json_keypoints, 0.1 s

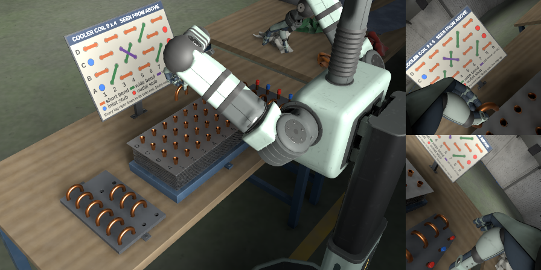R 466 -379 1116, 0 1 -100, 100 1 0, 81, tips 13 -10 103, 18 89 104, 3 90 105, -11 90 102. L 568 45 1103, 0 -18 -98, -100 1 0, 7, tips 12 -15 106, 17 -34 97, 4 -35 93, -8 -27 57. Base. Camera -271 883 1838, 51 -59 -63, -75 -66 0
{"right": {"points": [465.5, -379.2, 1236.3, 415.5, -378.9, 1116.1, 516.1, -378.1, 1116.4], "thumb": [12.5, -10.4, 103.3], "index": [17.7, 89.0, 104.3], "middle": [3.3, 89.6, 105.3], "ring": [-10.5, 89.9, 102.2]}, "left": {"points": [567.9, 66.7, 1221.5, 554.8, 45.0, 1103.4, 581.6, 44.8, 1103.5], "thumb": [11.6, -15.0, 105.5], "index": [16.7, -34.2, 97.4], "middle": [4.2, -34.7, 93.2], "ring": [-7.7, -27.3, 56.6]}, "base": [0.0, 0.0, 0.000]}

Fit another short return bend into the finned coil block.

{"right": {"points": [465.6, -379.1, 1236.1, 415.6, -378.9, 1116.0, 516.2, -378.1, 1116.3]}, "left": {"points": [565.4, 11.1, 1215.7, 555.9, -10.8, 1097.7, 575.9, -11.0, 1097.8], "thumb": [11.9, -21.6, 105.0], "index": [16.7, -31.6, 95.7], "middle": [4.2, -32.3, 91.3], "ring": [-7.7, -27.4, 56.7]}, "base": [0.1, -0.1, 0.000]}
